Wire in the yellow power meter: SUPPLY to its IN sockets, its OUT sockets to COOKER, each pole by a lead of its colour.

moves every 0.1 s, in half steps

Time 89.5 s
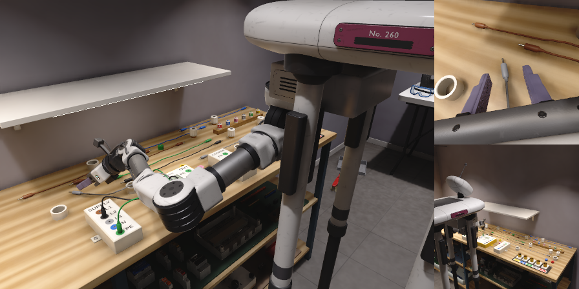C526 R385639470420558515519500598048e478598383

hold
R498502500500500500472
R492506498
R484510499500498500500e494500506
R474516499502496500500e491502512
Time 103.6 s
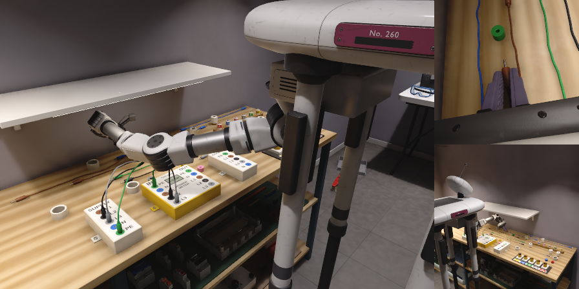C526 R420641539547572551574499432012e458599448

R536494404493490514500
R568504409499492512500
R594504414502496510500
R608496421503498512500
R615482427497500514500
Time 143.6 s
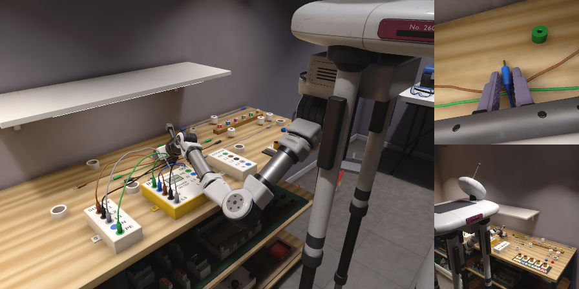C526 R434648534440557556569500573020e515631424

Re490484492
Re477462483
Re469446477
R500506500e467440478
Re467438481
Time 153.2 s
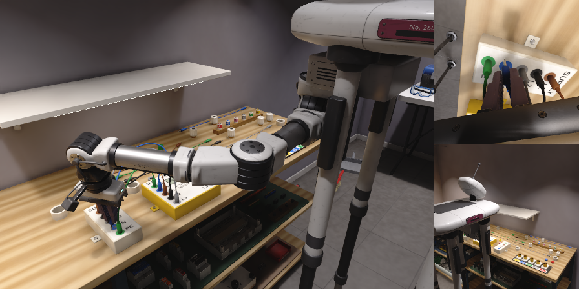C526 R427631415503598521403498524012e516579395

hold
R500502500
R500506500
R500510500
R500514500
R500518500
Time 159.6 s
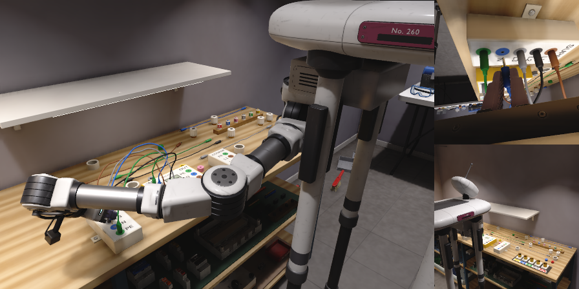C526 R428628416530570564409501541012e500589383

R500502500518506495500
hold
Re498494500
hold
hold
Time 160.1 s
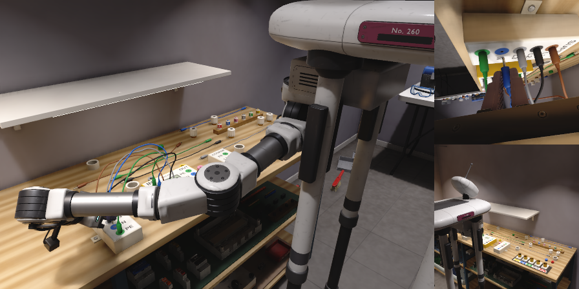C526 R427628416533565569410500544012e498588385

hold
R500504498
R500508498
R500510500
R500510500
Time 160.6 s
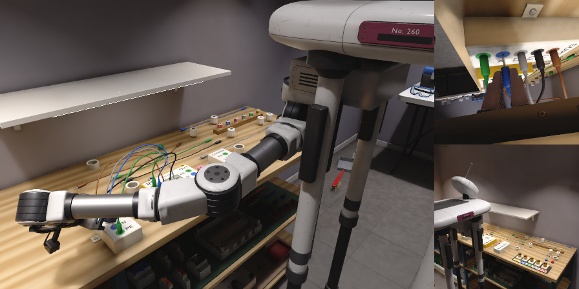C526 R427630415533564569410500544012e498589385

R500510500
R500510500
R500510500
R500510500
R500514500
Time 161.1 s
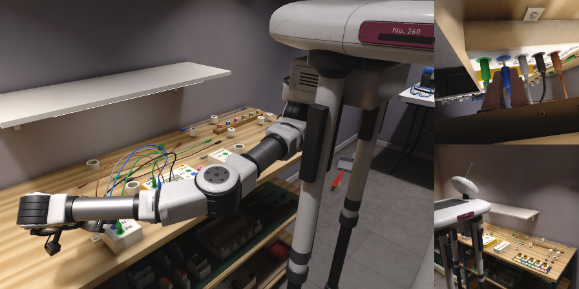C526 R427631415533564569410499544012e498590385

R500500500
hold
hold
hold
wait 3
R500500502
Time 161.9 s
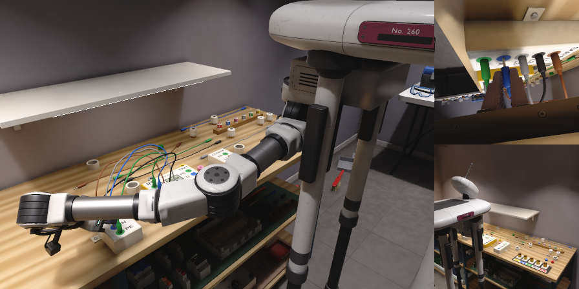C526 R428631415533565569410500544012e498590385

R500502504
R500506502
R500512502
R500516502
R500520502
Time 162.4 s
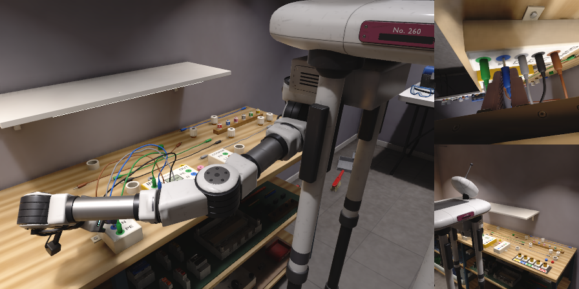C526 R428631416533564570410499544012e498590385

R500526502
R500530502
R498502500498500500500
R498502502
hold
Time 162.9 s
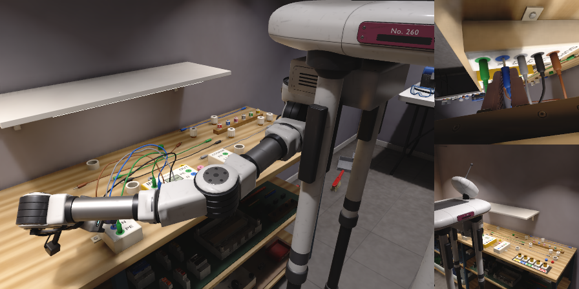C526 R427631416533564569410499544012e498590385

hold
hold
hold
R502500502498500498500
hold
R500500500
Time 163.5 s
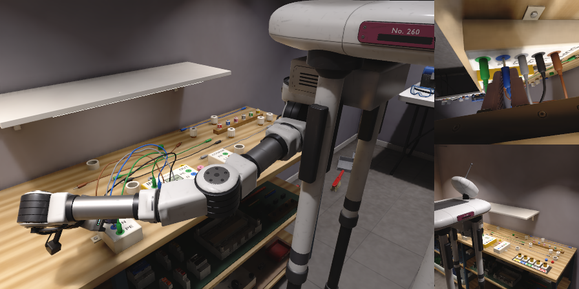C526 R428631416533565569410500544012e498590385

hold
hold
hold
R500498500
R500496500
R500496502
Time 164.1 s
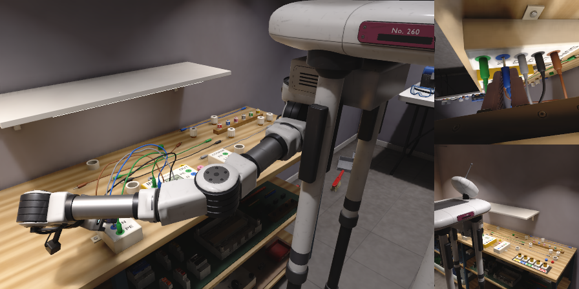C526 R427631416533565569410500544012e498589385

R502498504
R504502504
R502506502
R500510500
R500510500
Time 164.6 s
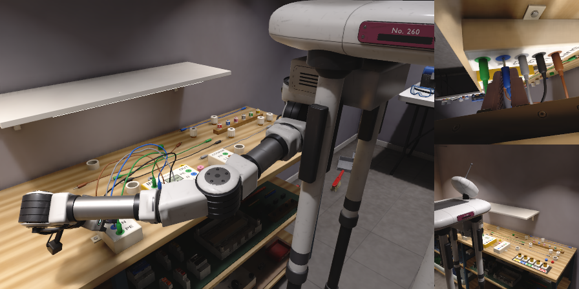C526 R428631416533564569410500544012e498590385

R500510500
R500514502
R500512502
hold
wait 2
R502506502
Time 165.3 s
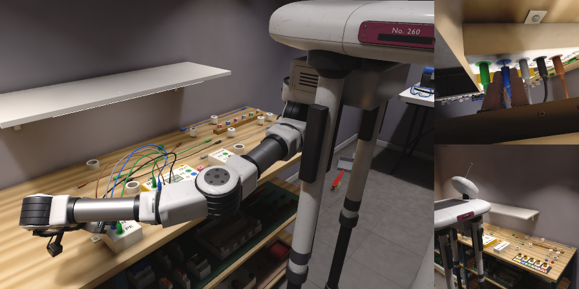C526 R428633416533565569410500544012e498591385

R502510502
R500514502
R500516502
R502520502
R502524502
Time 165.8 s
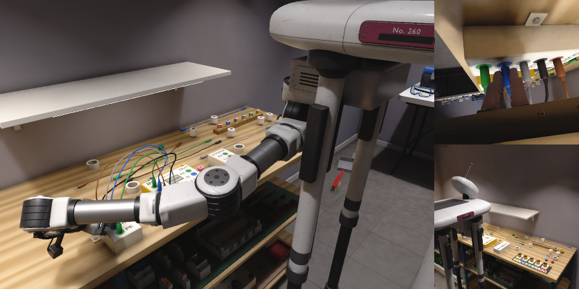C526 R428634416533564569410499544012e498591386

R502526504
R502526504
R502528504
R502534504
R498502502498500500500
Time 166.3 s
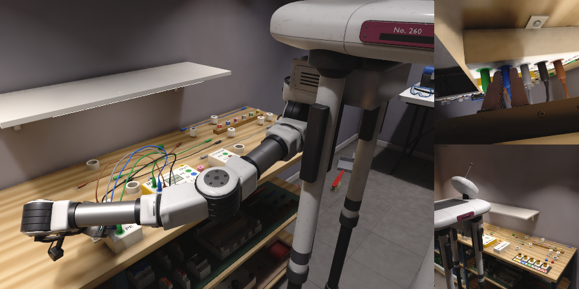C526 R428635416533563570410499543012e498592386

R500502502
hold
hold
hold
hold
R502502504498500498500
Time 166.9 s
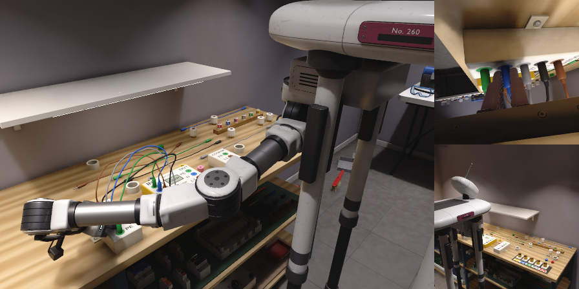C526 R428635416533564570410499543012e498592385

R502500504
hold
hold
R500500500500500500500
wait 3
R500500502500500500510
R500500502500500500505
hold
hold
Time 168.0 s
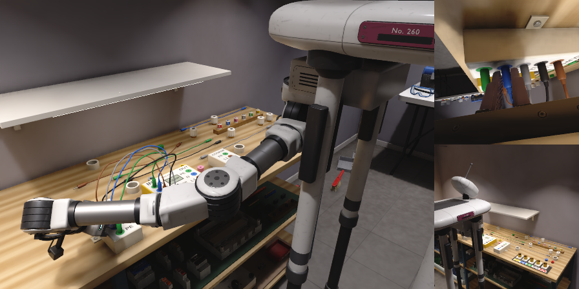C526 R428635416533564569410500543014e498592385

R500500500
hold
hold
hold
R498494494
R489480478
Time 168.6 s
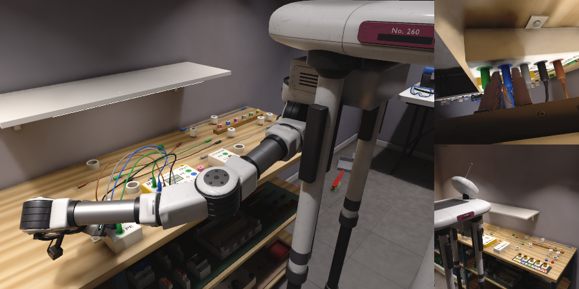C526 R428635416533564569410500543017e498591385

R480462465496500502500
R474450459488500507500
R474434459479498513500
R474414467469496521500
R479398483463496526500
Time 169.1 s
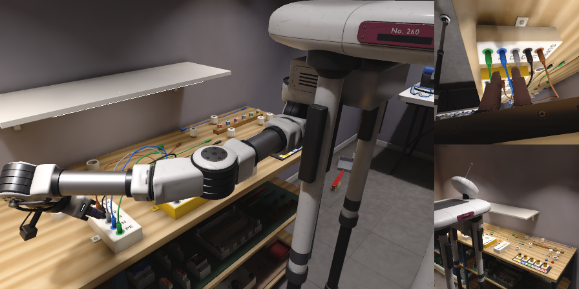C526 R421616406523579557409497542017e496579385

R490388506461500526500
R503390532463502524500
R517400555467504522500
R529412573471504519500
R540428588473506519500
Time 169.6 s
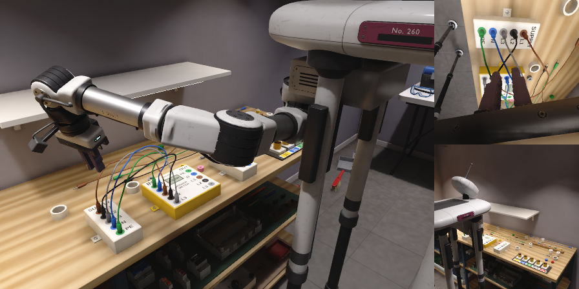C526 R425590419506596528411492546017e506557380

R549444598475506519500
R557462605479506517500
R561480607481506517500
R563498609483506517500
R563514609483506517500e491486512
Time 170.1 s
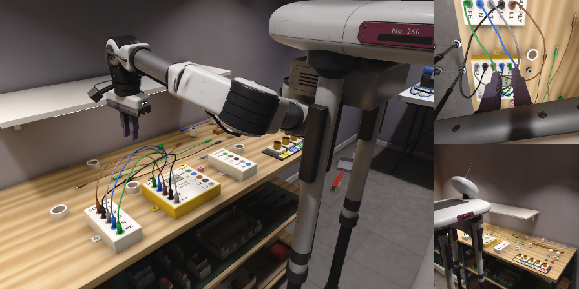C526 R441584447490599508416487552017e512542380

R561532607485506517500e469510517
R557548603487506517500e463506526
R552564596487508515500e456504534
R548578590487508515503e440526539
R542590584489506515500e434530545
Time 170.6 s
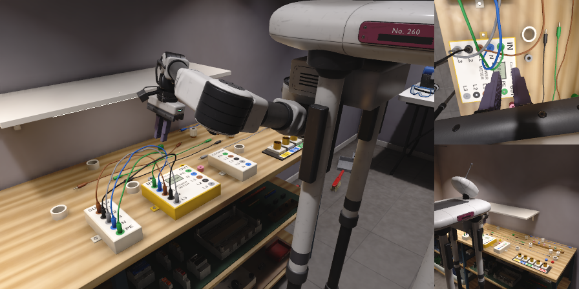C526 R455600472476597496421483559017e501545388

R536598576489506515500e435518559
R533600569487506513500
R529596561489506513500
R524586551490504510500
R520568541492502506500
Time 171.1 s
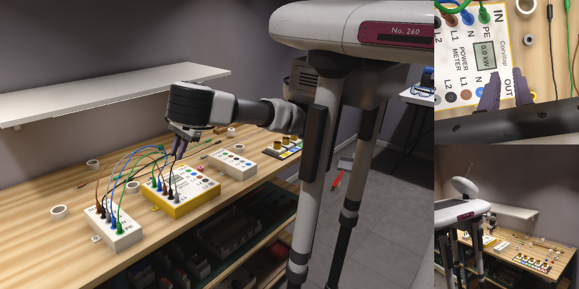C526 R461623487465593487425481564020e484550406

R516548533494502504500
R511530524
hold
R500502502500500502500
hold
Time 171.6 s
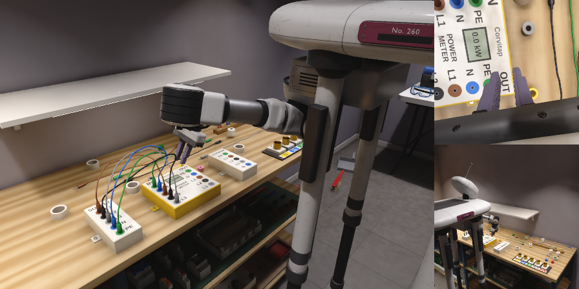C526 R464631493462591485427480565020e479553414

hold
B500499500
B498494500
B494487500
B490478500
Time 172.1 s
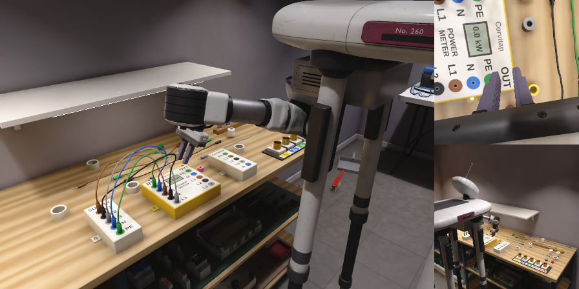C526 R467631494463592485426480565020e481552415

B487471500
B486466500
B485463500
B484461500
B483461500
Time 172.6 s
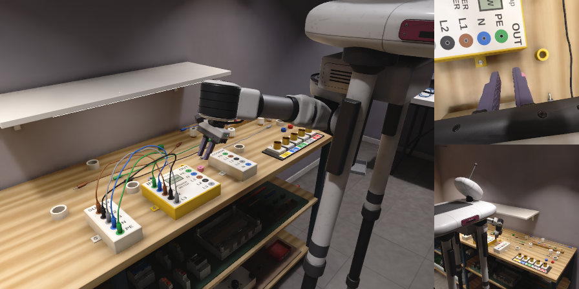C526 R484631501462591485426480565020e499552423

B484463500
B486467500
B488473500
B491479500
B494487500
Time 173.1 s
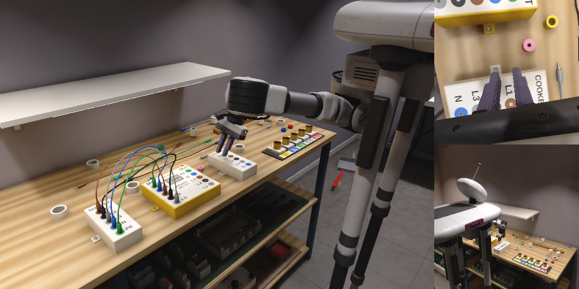C526 R502630507462591485427480565020e516552429

hold
hold
hold
hold
hold
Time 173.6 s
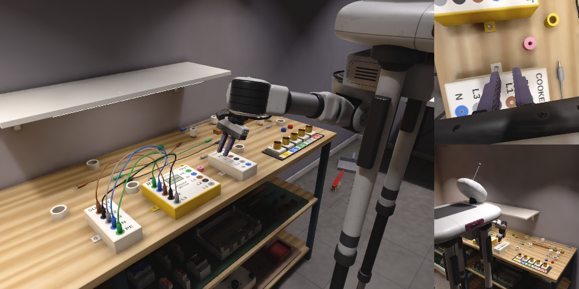C526 R502631507462591485427480565020e517552429

hold
hold
R495492512494500504500
R487486529486500509528
R476494553475502513500
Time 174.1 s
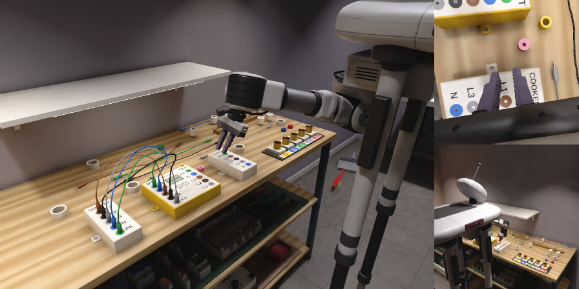C526 R500629511459589479427482566020e515551435

R467504576463502518500
R460510592455502522500
R458514598451502524500
R462518590455502522500e508524680
R469522573463502518500e523518651
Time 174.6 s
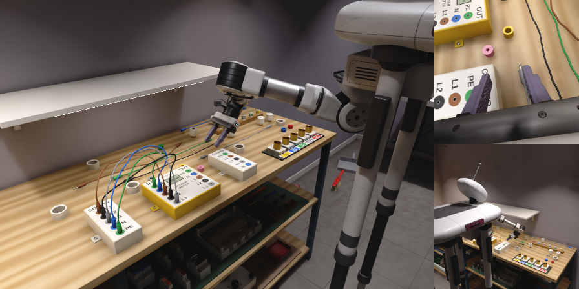C526 R492632533445568451430495571048e510554481

R478534549475500513500e523522607
R489542527486500509500
R494532510
hold
hold
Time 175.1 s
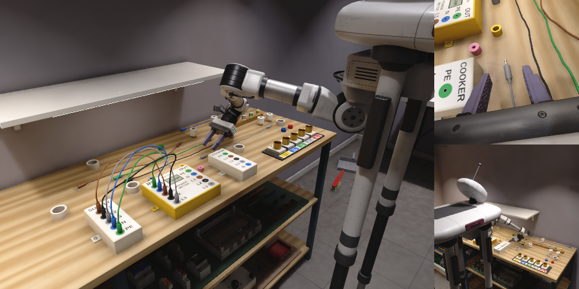C526 R489639540441557443430500572048e514559497

hold
R496504496500500500472
R492510490
R485518485500498498500
R483522481500496498500
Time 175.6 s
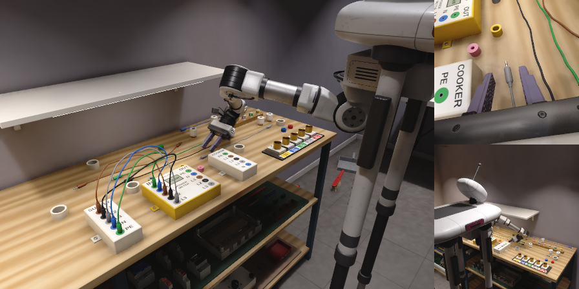C526 R486642538442558442429500571031e513560496

R485524483
R489524488500498500500
R494522492
R498520496
R500516498
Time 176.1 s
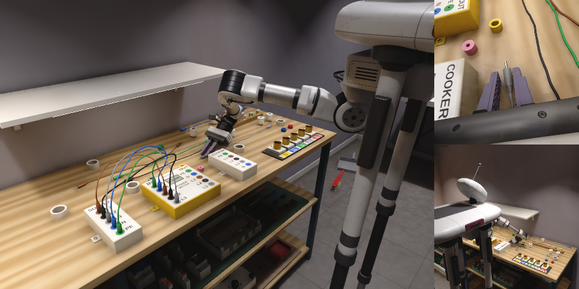C526 R484647535443558441428500570020e512563494

R500512500
hold
hold
R498504500500500500480
hold
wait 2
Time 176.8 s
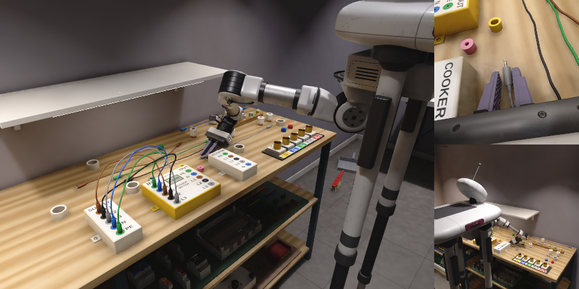C526 R484648535442557441428500570013e512564495

hold
hold
R504492498502500498500
R508468496506500498500
R518436491514500501500
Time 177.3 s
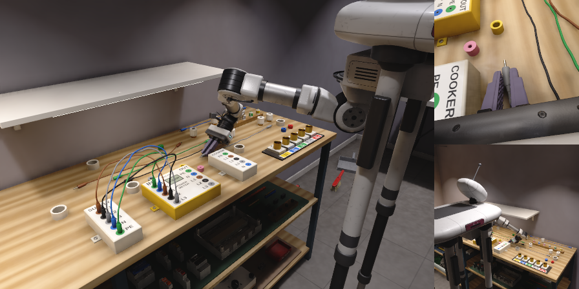C526 R485644535443559443429498570012e512562493

R531414485526498503500
R543406476534500502500
R548408464540500500500
R550416452544502500500e506444360
R549422442548504500500e504492330
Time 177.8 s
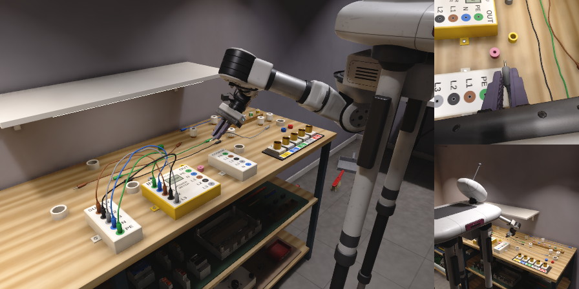C526 R497620526441574468430473566012e512543468

R543426436552504498500e515518313
R535430434556500495500e537520310
R527436437558494489500e559526311
R519444435559490481500e578556316
R509460430555486471500
